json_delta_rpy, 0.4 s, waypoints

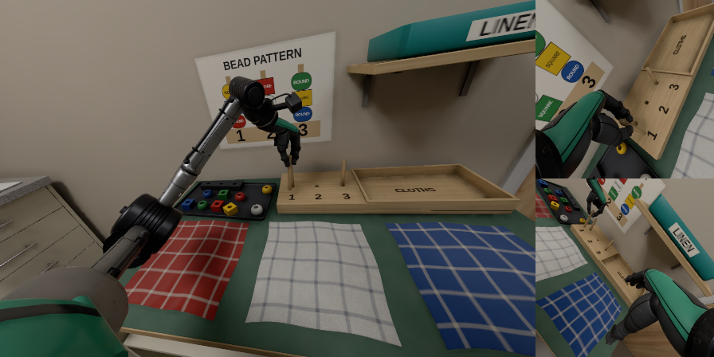R 515 -189 265, 9 0 -100, 74 67 7, 96, tips 15 -12 123, 21 106 124, 4 106 125, -13 107 122, -28 104 102. L 617 259 160, -1 0 -100, -98 19 1, 4, tips 16 -36 124, 24 -55 126, 6 -57 125, -10 -41 61, -21 -40 55. Base. Head 32 17. Camera 200 49 381, 71 50 -50, 51 -85 -14

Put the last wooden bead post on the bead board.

{"right": {"position": {"x": -0.1, "y": -0.2, "z": -0.6}}, "left": {"position": {"x": 34.0, "y": -51.7, "z": -2.5}, "rotation": {"roll": -0.4, "pitch": -0.1, "yaw": -6.0}, "grip": 0.00, "thumb": {"thumb_x": 0.0, "thumb_y": -4.9, "thumb_z": -1.0}, "index": {"index_x": -0.2, "index_y": 1.1, "index_z": -0.3}, "middle": {"middle_x": -0.1, "middle_y": 2.2, "middle_z": -1.0}, "ring": {"ring_x": 0.0, "ring_y": -0.3, "ring_z": -0.4}, "little": {"little_x": 0.0, "little_y": 0.0, "little_z": -1.0}}}
